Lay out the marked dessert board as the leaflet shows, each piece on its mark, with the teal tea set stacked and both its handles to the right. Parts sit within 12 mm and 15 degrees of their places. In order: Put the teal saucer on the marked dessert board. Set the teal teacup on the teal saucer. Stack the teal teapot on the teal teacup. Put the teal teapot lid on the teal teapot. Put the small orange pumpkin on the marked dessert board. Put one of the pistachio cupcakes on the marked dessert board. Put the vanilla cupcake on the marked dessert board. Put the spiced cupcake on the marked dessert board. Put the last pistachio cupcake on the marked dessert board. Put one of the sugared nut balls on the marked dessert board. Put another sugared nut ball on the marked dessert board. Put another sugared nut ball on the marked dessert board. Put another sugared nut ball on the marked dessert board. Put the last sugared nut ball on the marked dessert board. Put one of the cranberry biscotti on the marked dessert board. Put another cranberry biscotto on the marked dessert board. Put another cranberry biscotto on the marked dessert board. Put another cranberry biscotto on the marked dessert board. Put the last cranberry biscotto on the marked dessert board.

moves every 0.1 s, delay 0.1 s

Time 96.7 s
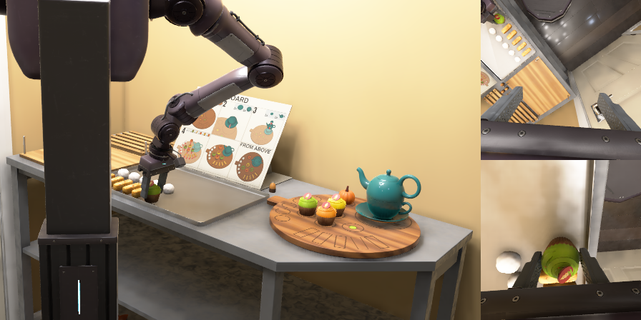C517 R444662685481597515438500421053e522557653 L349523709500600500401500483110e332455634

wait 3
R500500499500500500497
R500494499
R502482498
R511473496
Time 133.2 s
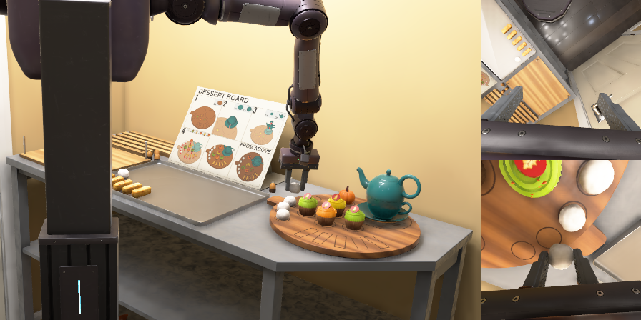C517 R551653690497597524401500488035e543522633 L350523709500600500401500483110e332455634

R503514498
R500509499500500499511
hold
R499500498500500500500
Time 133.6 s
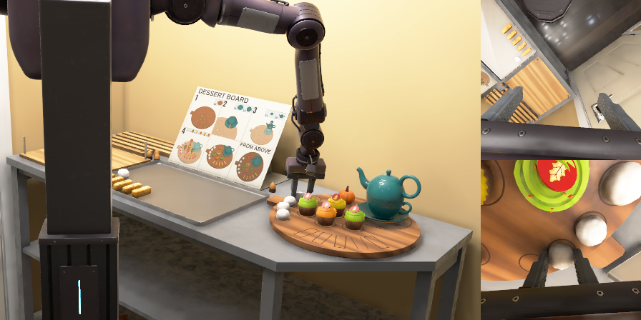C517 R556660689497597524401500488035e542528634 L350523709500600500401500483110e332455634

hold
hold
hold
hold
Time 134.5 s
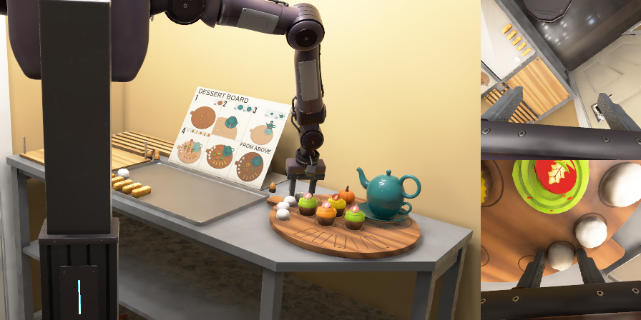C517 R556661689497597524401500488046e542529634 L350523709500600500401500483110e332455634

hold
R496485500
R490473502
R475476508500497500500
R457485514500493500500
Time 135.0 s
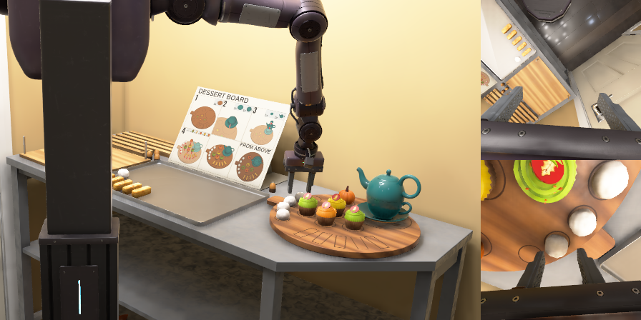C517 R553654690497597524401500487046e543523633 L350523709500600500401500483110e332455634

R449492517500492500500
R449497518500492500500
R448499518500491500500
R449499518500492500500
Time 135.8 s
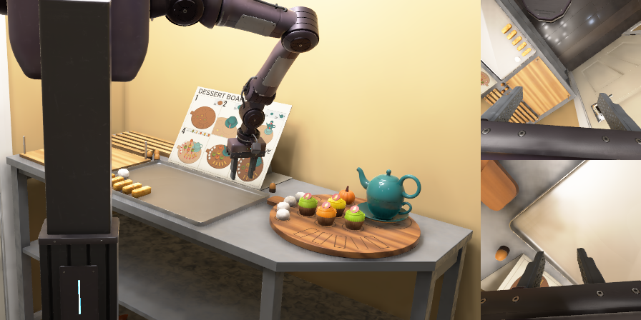C517 R508651705491597522407500463046e540531639 L350522709500600500401500483110e332455634

R449499517500492500500
R449499517500492500500
R449499517500492500500
R449499517500492500500
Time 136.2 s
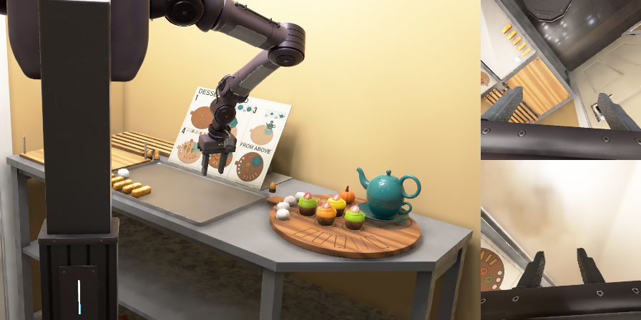C517 R485651713488597521412500452046e534541647 L350523709500600500401500483110e332455634

R449499517501491500500e474519527
R449499517501492500500
R449499517500492500500
R449499516500492500500
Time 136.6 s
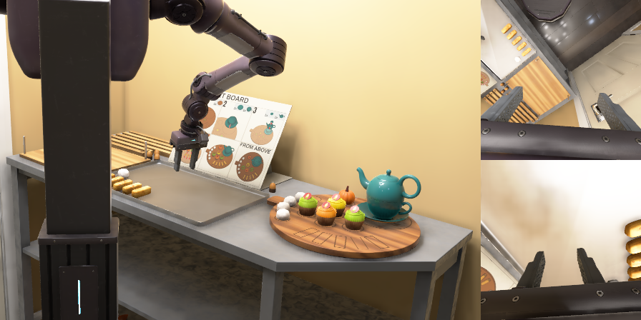C517 R462651721485597520419500441046e523550658 L350523709500600500401500483110e332455634

R449499516500492500500
R449499517500492500500
R449498517500492500500
R449499517500492500500
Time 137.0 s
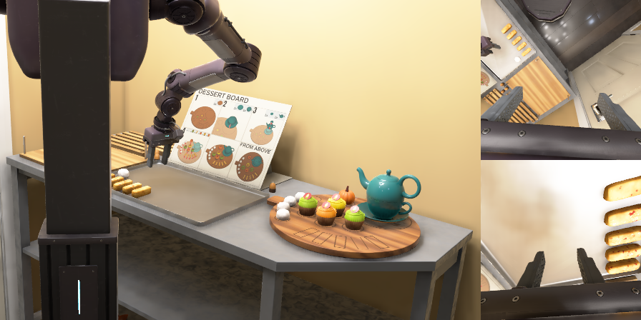C517 R442651727483597517427499432046e507557668 L350523709500600500401500483110e332455634

R450500517501492500500
R453501515501492500500e451498521
R462504512500494500500
R474506509500497500500
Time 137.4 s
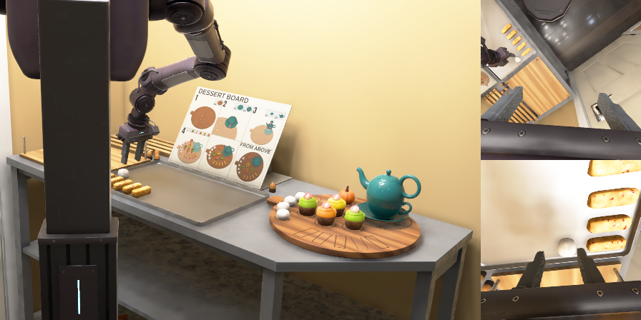C517 R418652735481597515437500423046e486558677 L349523709500600500401500483110e332455634

R487505503
hold
R502499498501500500500
R502499498
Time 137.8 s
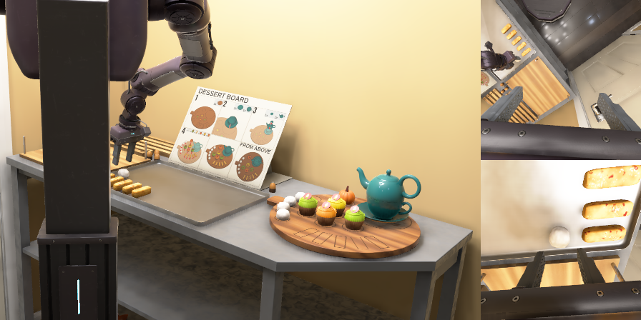C517 R412654737481597515438500422046e477558679 L349523709500600500401500483110e332455634

hold
hold
hold
hold
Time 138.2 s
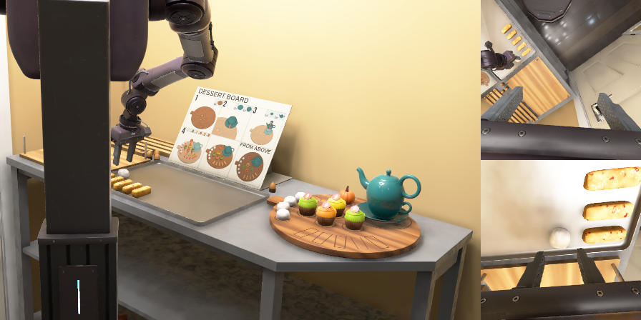C517 R413654737481597515438500421046e477558679 L349523709500600500401500483110e332455634

R501500499
hold
hold
hold
R503493496
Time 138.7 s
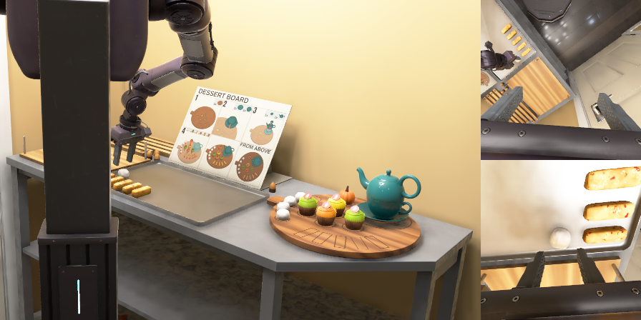C517 R413654737481597515438500421046e477558679 L349523709500600500401500483110e332455634

R505490494
R506497495
R504506496
hold
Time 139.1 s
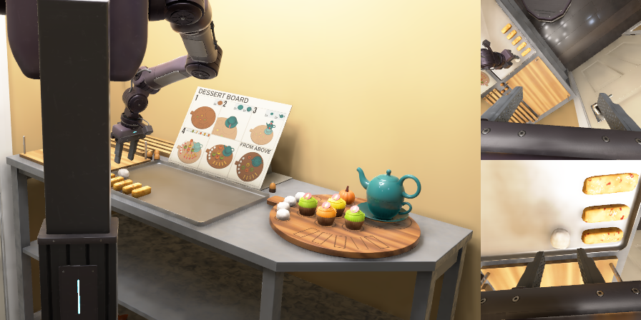C517 R414653736481597515438500421046e480558678 L349523709500600500401500483110e332455634

R500501498
hold
hold
hold
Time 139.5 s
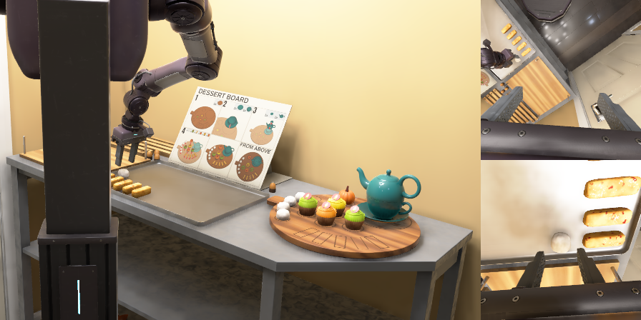C517 R415654735481597515438500421046e480558678 L349523709500600500401500483110e332455634

hold
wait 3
R500509498
R500518499
R500519499
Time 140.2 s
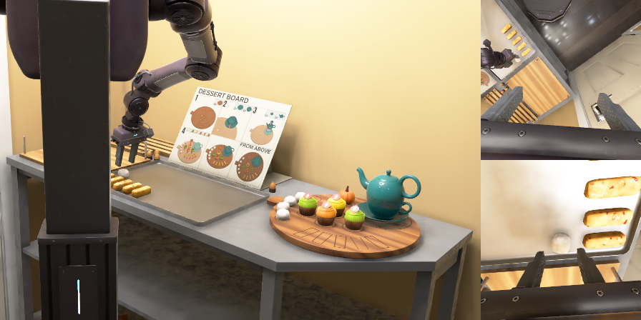C517 R415656735481597515438500421046e479559678 L349523709500600500401500483110e332455634

R499514499500500500485
R500511499
R500507499
R501504498
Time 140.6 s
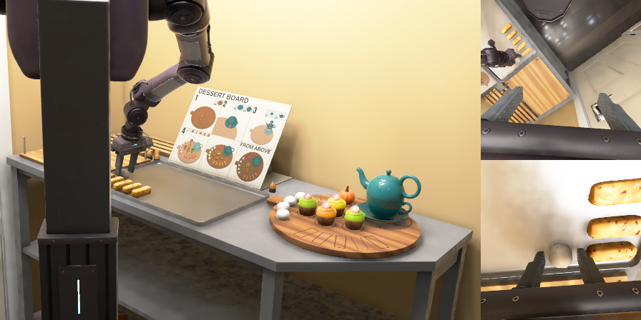C517 R414663735481597514438499421046e474561677 L349523709500600500401500483110e332455634

hold
R501500498
hold
hold
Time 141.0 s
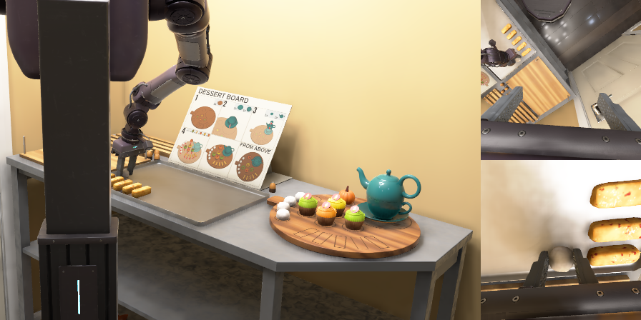C517 R414665735481597515438500421035e474561676 L349523709500600500401500483110e332455634

R501500499500500500495
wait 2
R503487498
R509474497
R524472493500504500500
R541479487500507500500
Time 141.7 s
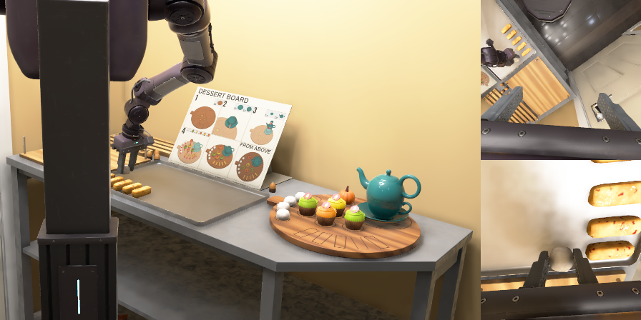C517 R416659735481597515438500422035e479560677 L349523709500600500401500483110e332455634

R550487484500509500500e548494486
R552493484500510501500e544493484
R553498485500511500500e540493481
R553499485500511500500
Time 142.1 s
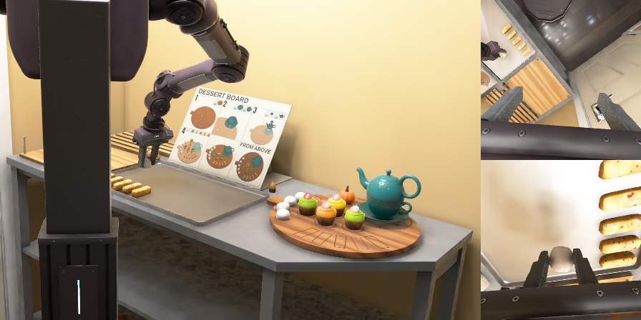C517 R436653730483597518428500430035e501558671 L350522709500600500401500483110e332455634

R552498485500511500500
R551498484500510500500
R552498484500510500500
R552499484500511500500
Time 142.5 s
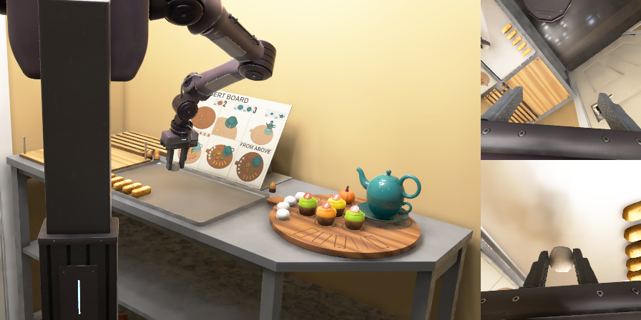C517 R460652724486597520418500443035e518553661 L349523709500600500401500483110e332455634

R552498485500511500500
R552498485500510500500
R552498485500510500500
R551499484500511500500
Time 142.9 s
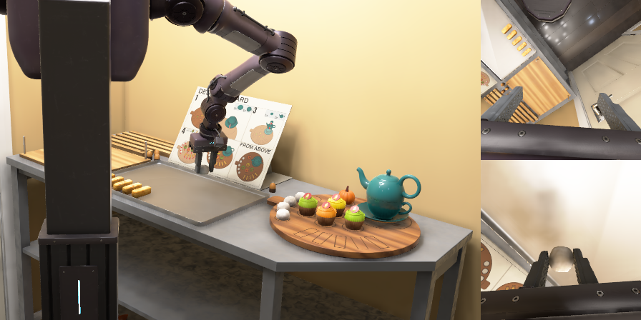C517 R481652719489597522410500456035e530546650 L350522709500600500401500483110e332455634

R551498484500511500500
R552498484500510500500
R552498484500510500500
R552498484500511500500
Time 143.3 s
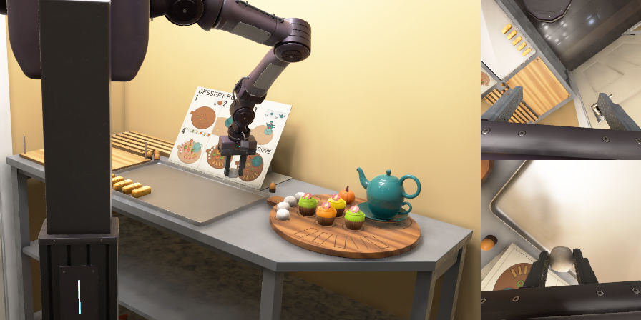C517 R508652712493597523404499473035e538537642 L350523709500600500401500483110e332455634

R551498484500511499500
R552498484500511499500
R551498484500510500500
R551498484500510500500
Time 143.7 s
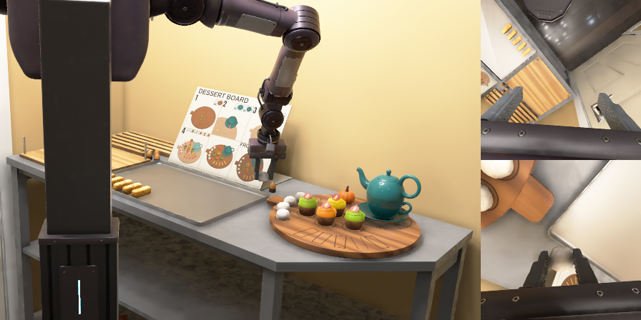C517 R531651706498597524401500490035e541529637 L350523709500600500401500483110e332455634

R552498483500511500500
R551499483500511500500
R548504485501510499500
R542510487501508499500
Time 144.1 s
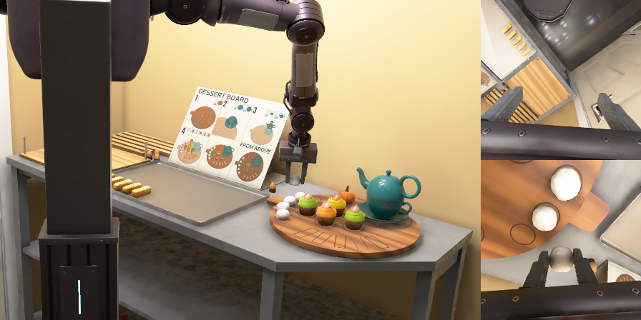C517 R555651700501597524400499506035e542525635 L350523709500600500401500483110e332455634

R527515491500505500500
R513516495e494518508
R503514497
R500509499500500499511
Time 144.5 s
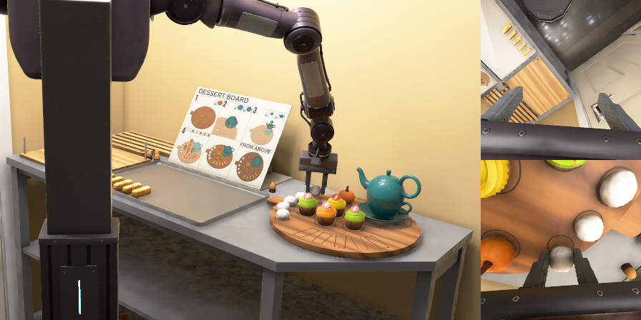C517 R568658696503597524401499514035e541532636 L350522709500600500401500483110e332455634

hold
R499500499
hold
hold
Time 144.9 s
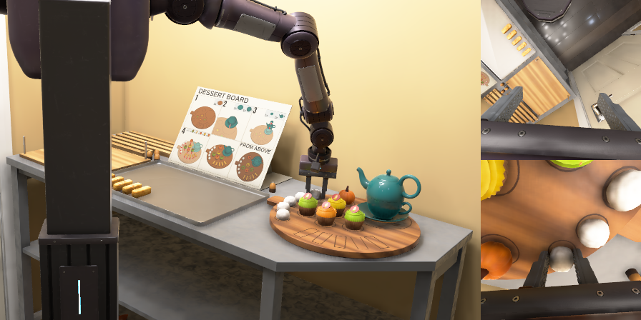C517 R569660696504597524401500514035e540534637 L349523709500600500401500483110e332455634

hold
hold
hold
R499498498
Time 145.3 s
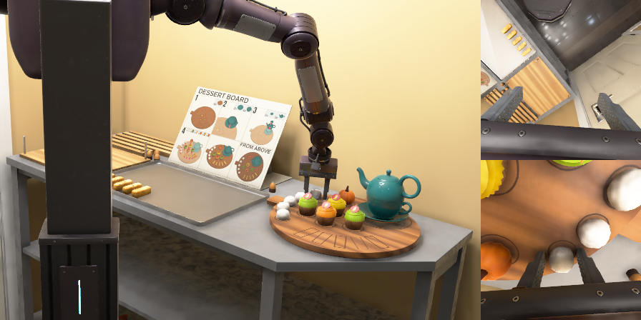C517 R569661696503597524401500514046e540534637 L350523709500600500401500483110e332455634

hold
hold
hold
hold
hold
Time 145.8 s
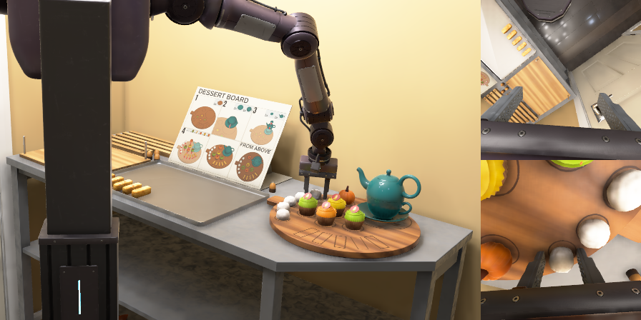C517 R569661696504597524401500514046e540534637 L350523709500600500401500483110e332455634

R498498499
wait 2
R499499499
hold
R498492499
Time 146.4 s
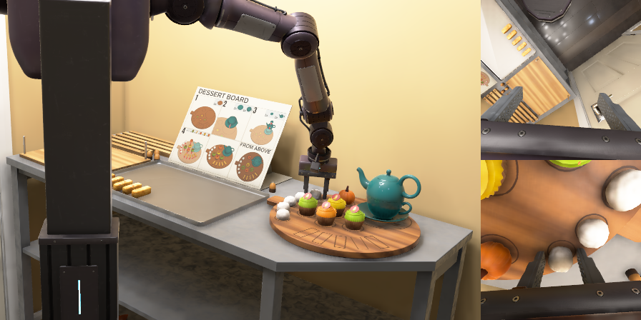C517 R568660696504597524401500514046e540534637 L350523709500600500401500483110e332455634

R496478499
R490472499500497500500
R479477499500491500500
R470485500501486500500
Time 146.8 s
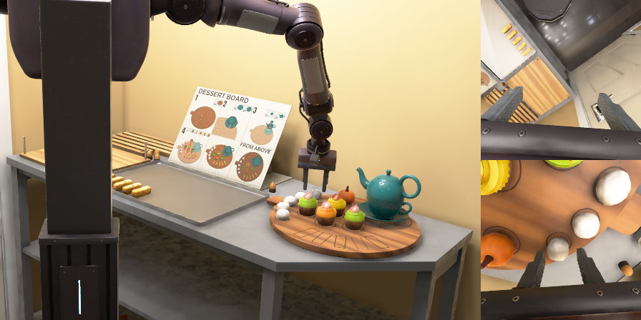C517 R566653696503597523401500513046e542527635 L350523709500600500401500483110e332455634

R468492501501483500500
R467497500500482501483
R467498501500482500500
R467499500500481500500
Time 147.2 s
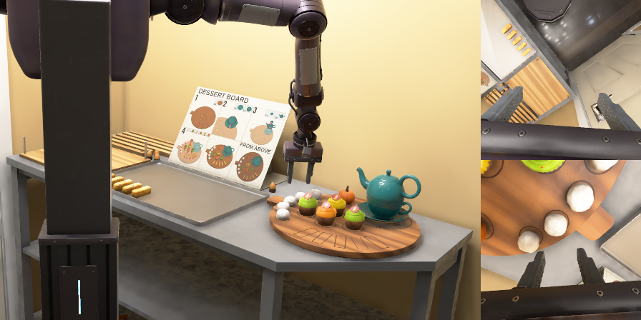C517 R553649696497597524401500488046e543522634 L349523709500600500401500483110e332455634

R467500500500481500500
R467500500500482500500
R466500499500482500500
R467500499500482500500
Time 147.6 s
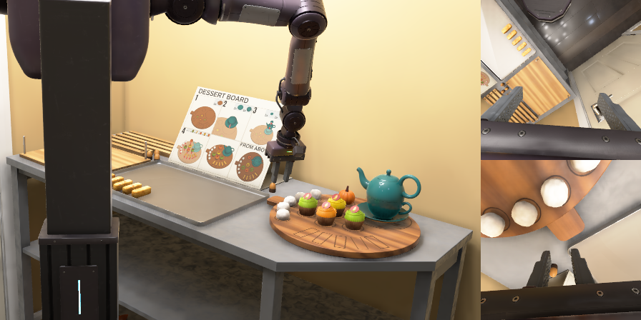C517 R538650696491597522408500460029e543522634 L350523709500600500401500483110e332455634

R467500500500482500500
R467500500500482501500
R467500499500481501500
R467500499500481500500
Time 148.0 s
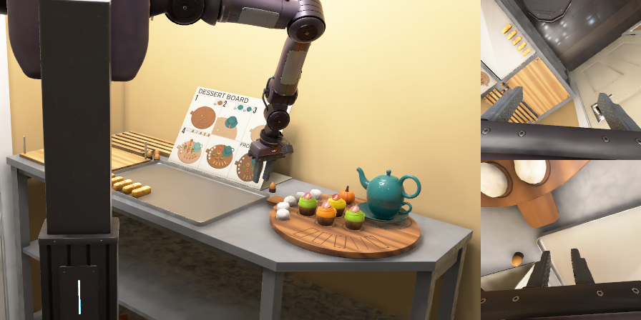C517 R524650696484597519423500436029e543524635 L350523709500600500401500483110e332455634

R467500499500482500500
R467500499500482500500
R468500499500482500500
R468500500500482500500
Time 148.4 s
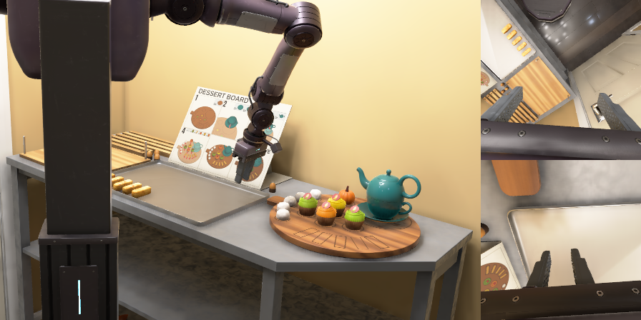C517 R509650696480597513445500417029e541528637 L350523709500600500401500483110e332455634

R467500500500482500500
R467500499500482500500
R468500499500482500500
R468500499500482500500
